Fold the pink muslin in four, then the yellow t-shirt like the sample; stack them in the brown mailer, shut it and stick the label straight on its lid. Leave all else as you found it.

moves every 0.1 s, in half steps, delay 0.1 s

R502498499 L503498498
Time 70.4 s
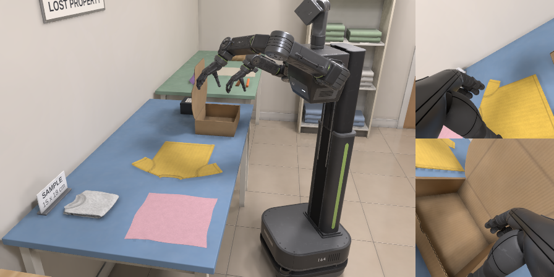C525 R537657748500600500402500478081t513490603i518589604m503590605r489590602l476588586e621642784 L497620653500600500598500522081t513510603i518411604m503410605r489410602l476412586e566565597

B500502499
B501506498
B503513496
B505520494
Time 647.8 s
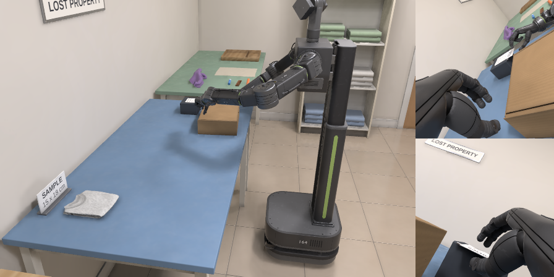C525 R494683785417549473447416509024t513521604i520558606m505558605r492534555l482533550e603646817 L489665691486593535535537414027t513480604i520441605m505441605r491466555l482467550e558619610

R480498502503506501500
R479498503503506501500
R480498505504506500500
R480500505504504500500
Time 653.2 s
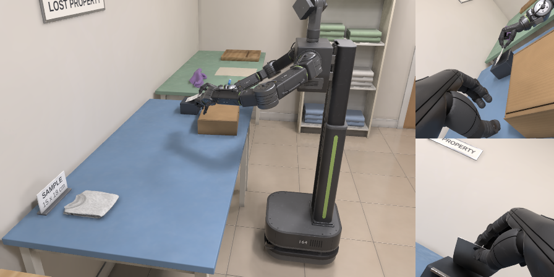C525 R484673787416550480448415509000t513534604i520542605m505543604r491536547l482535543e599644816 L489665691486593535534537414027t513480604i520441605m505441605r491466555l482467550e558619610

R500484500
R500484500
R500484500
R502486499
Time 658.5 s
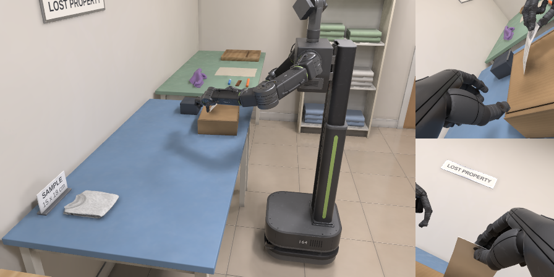C525 R517661732416548474448415511000t513534604i520542605m506543605r491536547l482535543e603656807 L489665691486593535535537414035t545462599i522411603m505418609r491467573l484468558e558619610

Lt492468475i500488489m499480487l487441499
Lt487484489i500495494m499492493l497463484
Lt492496499m499496495r500492492l500487490
Lt496498500m500498498r500497497l501494495
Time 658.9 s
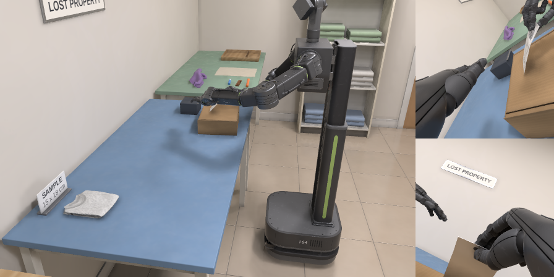C525 R517661732416548474448415511000t513534604i520542605m506543605r491536547l482535543e603656807 L489665691486593535534537414025t551415563i523381583m504374590r485381585l466403577e558619610

R503500501 L504500500m500500499
R502502499t503512495m499494497 L505502501500502500500m500500499
R502504499500502500500 L508506502m500498497
R500506500 L509508504500504500500t501500500
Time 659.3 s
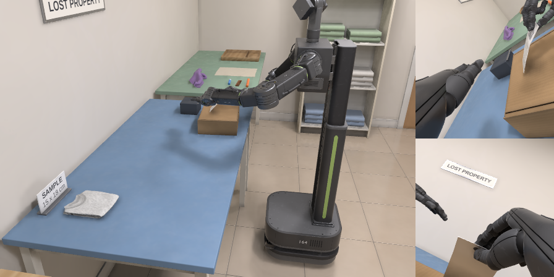C525 R517662732416548474448415511000t513534604i520542605m506542605r491536547l482535543e603656807 L489665691486593535534537414024t547413563i523380581m504373588r485378582l467397572e558619610

R500506500 L512508505500504500500
R500506500498502501500 L512508505500504500500
R502506499 L512510505500504500500
R503504501500502500500 L511510503500504500500t499499500
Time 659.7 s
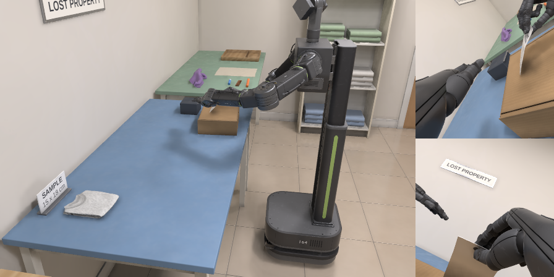C525 R516663732416548474448415512000t513533604i520542605m506542605r491536547l482535543e603657806 L491667691487593535532537413025t548413563i523380581m504371585r485378582l467397572e559620610

R503504501 L511510503500504500500
L509508504500504500500
R503504501 L510508506498504501500e496500505
L510508506500504500500e496500505
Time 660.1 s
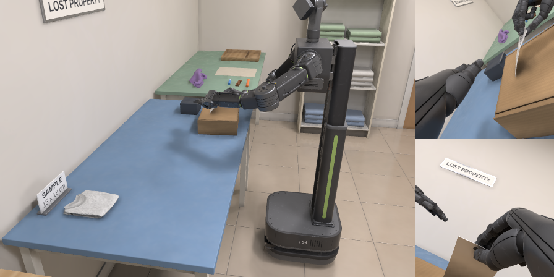C525 R517664732416548475448415513000t513533604i520542605m506542605r491536547l482535543e603657805 L492669692488593535530537412025t547413562i523380581m504371585r485378582l467397572e559622610

R503504501 L512508505500504500500
R505504501 L511508503500504500500
R507506500e498500501 L511508503500504500500
R509506499e498500501 L512508505500504500500
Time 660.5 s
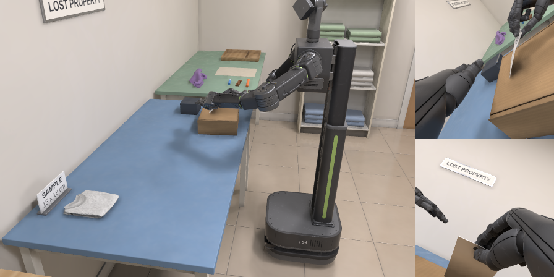C525 R517665732416548475448415513000t513533604i520542605m506542605r491536547l482535543e603657805 L494671692489593535528537411025t547413562i523380581m504371585r485378582l467397572e559622610

R509508499 L510510506500504500500
R510508501 L510508506498504501500
R510510501 L509508504498504501500
R512508500 L511508503500504500500
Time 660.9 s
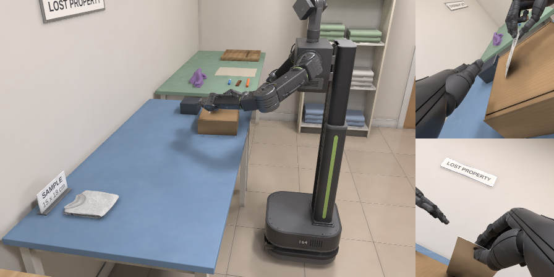C525 R518666731416548475448415513000t513533604i520542605m506542605r491536547l482535543e604658805 L495673693490593536526537411025t547413562i523380581m504371585r485378582l467397572e559623611

R512508500 L511508503500504500500
R511508498 L511508503500504500500
R509510499 L512508505500504500500
R509510499 L512510505500504500500
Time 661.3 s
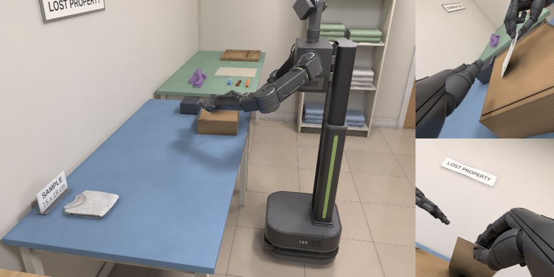C525 R520668731416548475448415513000t513533604i520542605m506542605r491536547l482535543e605658805 L497674693490593536524537410025t547413562i523380581m504371585r485378582l467397572e559624611

R509510499 L510510506500504500500
R507510500 L510508506500504500500
R507510500 L509508504500504500500
R507508500 L511508503500504500500
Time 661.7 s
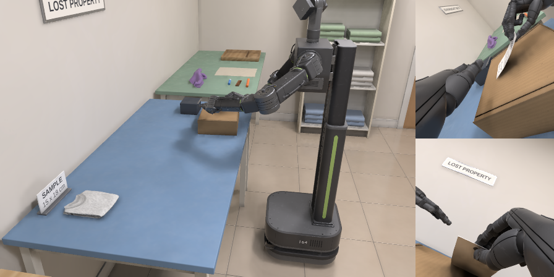C525 R521670731416548475448415513000t513533604i520542605m506542605r491536547l482535543e606659805 L498676694492593536521537410025t547413562i523380581m504371585r485378582l467397572e560625611

R507510500 L511508503500504500500
R507510500 L512508505500504500500
R507510500i498494498 L510508506498504501500
R507510500 L509510504498504501500
